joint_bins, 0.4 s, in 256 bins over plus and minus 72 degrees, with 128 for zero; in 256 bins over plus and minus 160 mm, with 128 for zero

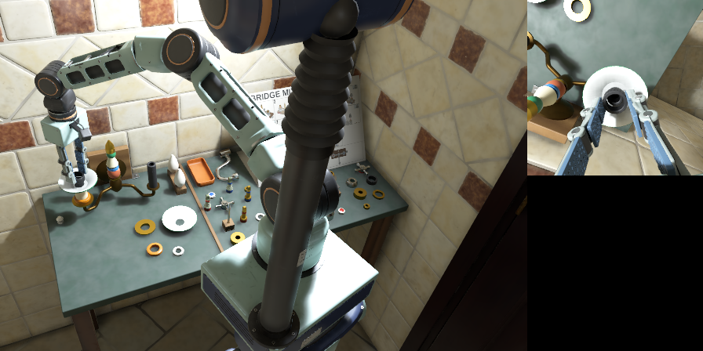R joints 4 68 45 64 -46 65 -166, 637 196 176, 0 0 -100, -45 89 0, 35. Torso joints 423. Base. Camera -355 473 1049, 53 -52 -67, -64 -76 9

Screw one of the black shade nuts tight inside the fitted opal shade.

128 130 127 128 127 127 128 55 128 128 128 128
